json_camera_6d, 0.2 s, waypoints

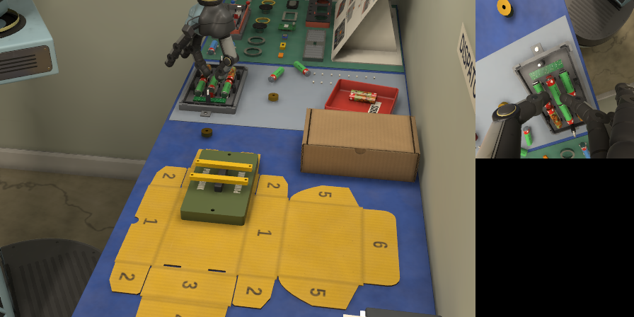R -61 -216 1588, 1 83 56, -81 -32 49, 17, tips 0 -21 176, 30 113 166, 0 19 178, -30 114 166. Base. Camera 1610, 0 -82 -57
{"arm": {"position": [-0.061, -0.216, 1.588], "rotation": [-0.585, 0.463, -0.666, -0.811, -0.323, 0.488], "gripper": 0.017, "thumb": [0.000, -0.021, 0.176], "index": [0.030, 0.113, 0.166], "middle": [0.000, 0.019, 0.178], "ring": [-0.030, 0.114, 0.166]}, "base": [0.000, 0.000, 0.000]}

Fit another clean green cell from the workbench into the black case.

{"arm": {"position": [-0.060, -0.216, 1.588], "rotation": [-0.873, 0.281, -0.399, -0.488, -0.486, 0.725], "gripper": 0.018, "thumb": [0.000, -0.022, 0.176], "index": [0.030, 0.123, 0.158], "middle": [0.000, 0.020, 0.178], "ring": [-0.030, 0.124, 0.158]}, "base": [0.000, 0.000, 0.000]}
